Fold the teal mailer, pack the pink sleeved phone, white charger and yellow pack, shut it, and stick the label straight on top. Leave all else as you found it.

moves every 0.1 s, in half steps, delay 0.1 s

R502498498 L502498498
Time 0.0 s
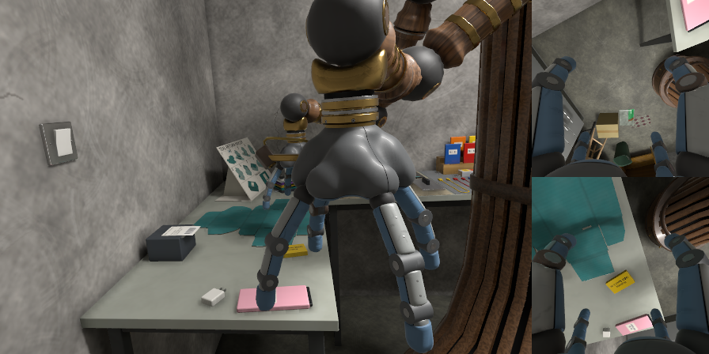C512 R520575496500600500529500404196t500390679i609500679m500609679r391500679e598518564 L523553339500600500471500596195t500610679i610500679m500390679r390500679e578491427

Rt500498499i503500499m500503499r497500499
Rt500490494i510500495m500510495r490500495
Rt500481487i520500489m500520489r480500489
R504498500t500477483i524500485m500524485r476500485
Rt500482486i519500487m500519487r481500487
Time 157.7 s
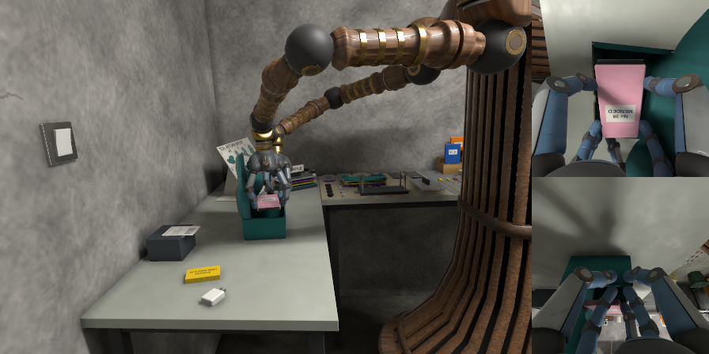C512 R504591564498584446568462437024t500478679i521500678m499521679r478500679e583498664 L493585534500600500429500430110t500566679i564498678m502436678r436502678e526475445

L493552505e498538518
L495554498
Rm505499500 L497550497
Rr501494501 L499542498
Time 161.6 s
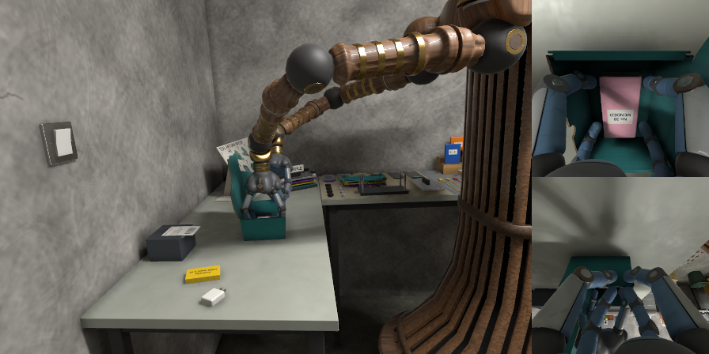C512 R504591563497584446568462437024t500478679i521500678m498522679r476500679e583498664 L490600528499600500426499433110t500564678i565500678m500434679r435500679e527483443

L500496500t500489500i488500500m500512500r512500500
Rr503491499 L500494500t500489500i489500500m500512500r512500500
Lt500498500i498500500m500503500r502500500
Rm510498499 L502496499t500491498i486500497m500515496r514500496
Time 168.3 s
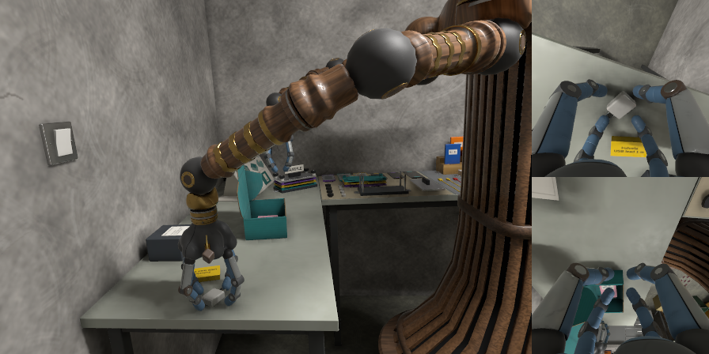C512 R508567591500597474567481429039t500471679i529500679m500529679r470500679e588465669 L460606422499600500446500416067t500543679i544500679m500456679r456500679e549488390

Lt500495500i495500500m500505500r505500500
Lt500495500i495500500m500505500r505500500
Lt500495500i495500500m500505500r505500500
Lt500501500i495500500m500500499r505500500
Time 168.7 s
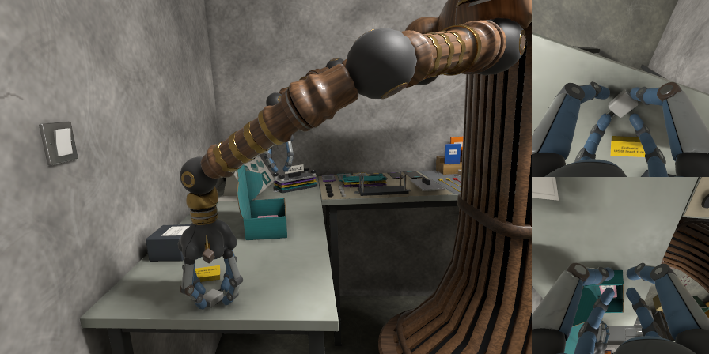C512 R508567591500597474567481429039t500471679i529500679m500529679r470500679e588465669 L460606422499600500446500416058t500538679i538500679m500461679r462500679e549488390

Li495500500m500500499r505500500
Li495500500r505500500
Li495500500r506500500
Li495500500r506500500
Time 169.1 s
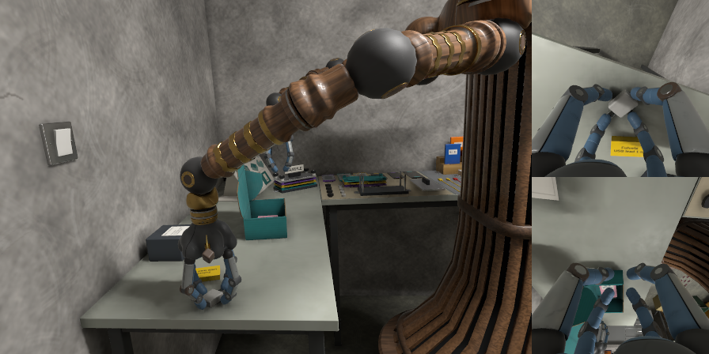C512 R508567591500597474567481429039t500471679i529500679m500529679r470500679e588465669 L460606422499600500446500416059t500539679i533500679m500460679r467500679e549488390

Li495500500r506500500
Li495500500r506500500
Li494500500r506500500
Lt500499500i499500499r502500499
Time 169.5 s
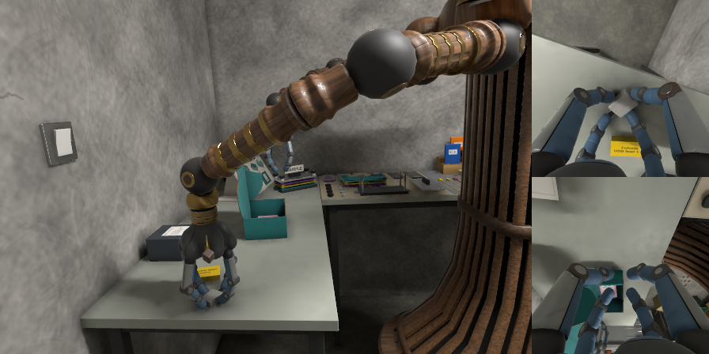C512 R508567591500597474567481429039t500471679i529500679m500529679r470500679e588465669 L460606422499600500446500416059t500539679i527500679m500460679r474500680e549488390

Lt500495498i493500496m500507498r508500496
Lt500490496i486500492m500514495r514500492
Lt500487495i482500491m500518493r519500490
hold
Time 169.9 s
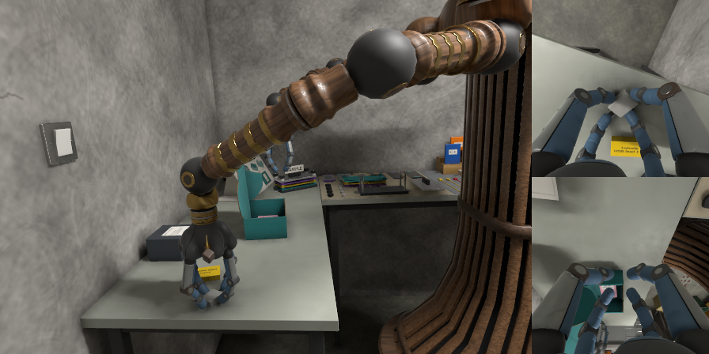C512 R508567591500597474567481429039t500471679i529500679m500529679r470500679e588465669 L460606422499600500446500416056t500537678i526500679m500462678r475500679e549488390

hold
Lm499516493
hold
Lt500489496
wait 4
L504496499
hold
hold
